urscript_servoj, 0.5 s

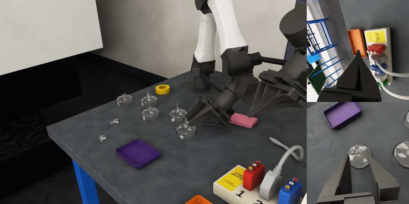R joints 52 17 125 31 140 -97, 380 -145 871, 66 -41 -63, -55 -84 -2, 37. L joints 22 6 100 31 87 74, 465 78 994, 62 -31 -72, -53 52 -67, 0. Camera 1016 305 1306, -66 -61 -43, -64 76 -9
servoj([0.9147, 0.3041, 2.1865, 0.5336, 2.4504, -1.6936]) # right
rq_move(129) # right
servoj([0.3908, 0.1095, 1.7380, 0.5350, 1.5194, 1.2918]) # left
rq_move(255) # left

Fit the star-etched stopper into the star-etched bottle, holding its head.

servoj([0.9388, 0.2791, 2.1751, 0.6045, 2.4505, -1.6610]) # right
